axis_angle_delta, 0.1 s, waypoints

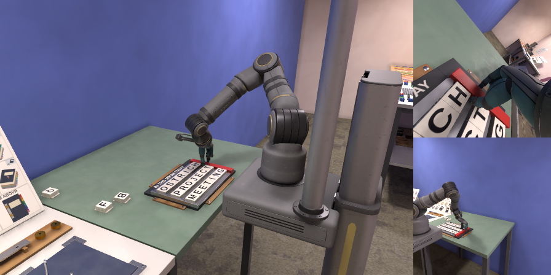R 387 -130 28, -1 0 -100, 1 -100 0, 13, tips 13 20 104, 13 56 105, 6 37 57. Base. Camera -151 935 587, 42 -83 -35, -89 -46 3

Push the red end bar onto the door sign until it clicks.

position: 0.0 -0.9 6.4; rotation: -0.02 1.00 0.08 0.1; gripper: 4.6; thumb: -0.1 -2.3 0.0; index: -0.1 2.5 0.0; middle: 0.0 0.0 0.5
